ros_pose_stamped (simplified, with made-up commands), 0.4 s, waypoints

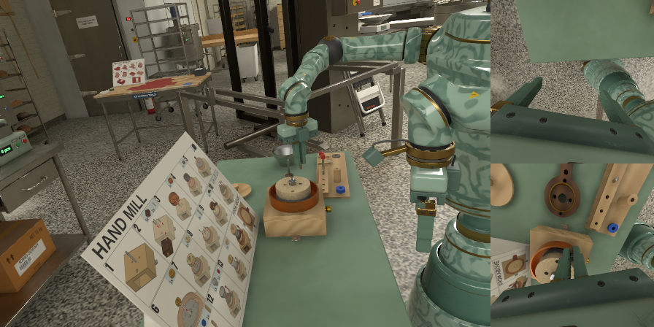R 492 -123 155, 0 0 -100, -95 -32 0, 7. L 334 331 219, 0 1 -100, -39 -92 0, 108. Base. Camera 582 825 598, 8 -91 -41, -99 -2 -14
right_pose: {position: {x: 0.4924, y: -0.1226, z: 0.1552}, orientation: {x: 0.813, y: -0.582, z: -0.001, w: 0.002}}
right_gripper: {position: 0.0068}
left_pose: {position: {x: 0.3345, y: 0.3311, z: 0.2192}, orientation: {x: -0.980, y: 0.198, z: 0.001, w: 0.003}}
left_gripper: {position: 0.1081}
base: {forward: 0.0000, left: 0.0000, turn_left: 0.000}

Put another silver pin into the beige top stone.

right_pose: {position: {x: 0.5227, y: -0.0835, z: 0.1739}, orientation: {x: 0.816, y: -0.578, z: -0.001, w: -0.001}}
right_gripper: {position: 0.0001}
left_pose: {position: {x: 0.3347, y: 0.3309, z: 0.2197}, orientation: {x: -0.980, y: 0.198, z: 0.001, w: 0.002}}
base: {forward: -0.0001, left: 0.0003, turn_left: 0.000}
